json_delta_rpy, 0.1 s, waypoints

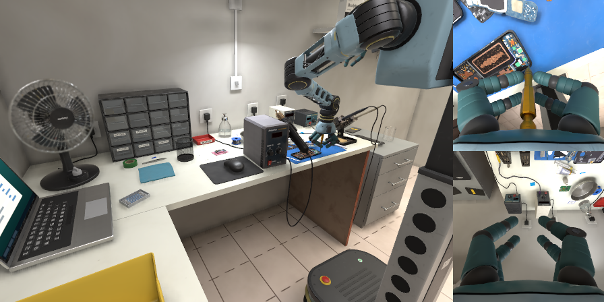R 475 -218 1172, 57 0 -82, 0 100 0, 30, tips 18 -23 131, 19 23 131, -19 23 131, -19 -23 131. L 383 -23 789, 0 -1 -100, -47 -88 0, 11, tips 19 14 109, 19 -13 109, -19 -13 109, -19 14 109. Base. Camera -335 847 1214, 83 -41 -39, -45 -89 -2

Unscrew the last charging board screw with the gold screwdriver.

{"right": {"position": {"x": 0.3, "y": 0.1, "z": -0.1}, "index": {"index_x": 0.0, "index_y": 0.1, "index_z": 0.9}, "middle": {"middle_x": 0.0, "middle_y": 0.9, "middle_z": 0.0}, "ring": {"ring_x": 0.0, "ring_y": -0.5, "ring_z": 0.1}}, "left": {"position": {"x": -0.4, "y": 0.0, "z": -1.7}, "rotation": {"roll": 0.6, "pitch": 0.1, "yaw": 0.1}, "grip": 0.02, "thumb": {"thumb_x": 0.0, "thumb_y": -4.2, "thumb_z": 0.0}, "index": {"index_x": 0.0, "index_y": 4.4, "index_z": 0.0}, "middle": {"middle_x": 0.0, "middle_y": 4.5, "middle_z": 0.0}, "ring": {"ring_x": 0.0, "ring_y": -4.5, "ring_z": 0.0}}, "base": {"forward": -0.1, "left": 0.0, "turn_left": 0.0}}
